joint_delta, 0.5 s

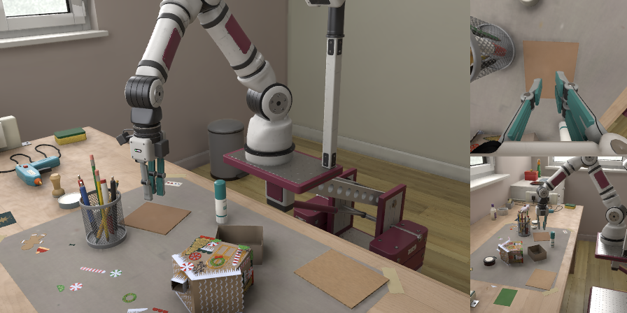R joints 16 30 34 108 -24 48 -85, 788 77 79, 3 -3 -100, -90 -44 -1, 22. Torso joints 353. Camera 1240 942 546, -59 -71 -37, -76 65 -4

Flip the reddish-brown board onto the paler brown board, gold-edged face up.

R513516504500514492489540
